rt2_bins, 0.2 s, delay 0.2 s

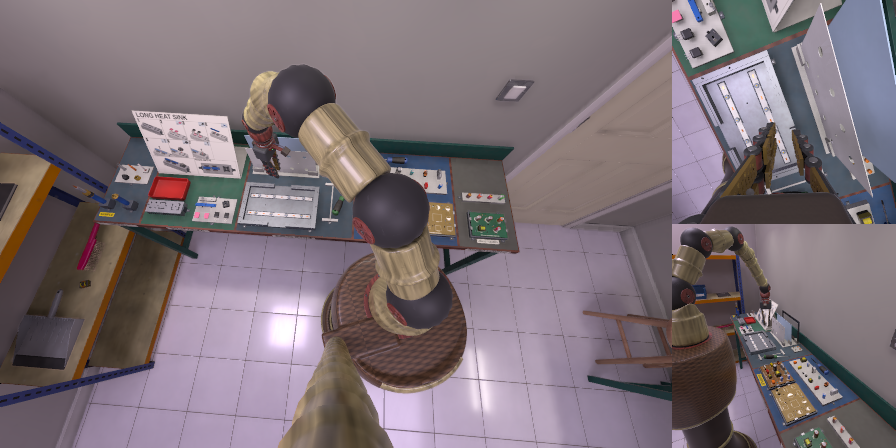R 652 258 164, 1 1 -100, 79 -61 0, 24. Base. Camera 35 181 1049, 34 -10 -93, -27 -96 0

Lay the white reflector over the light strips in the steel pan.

0 155 118 140 126 127 146 208 128 128 128
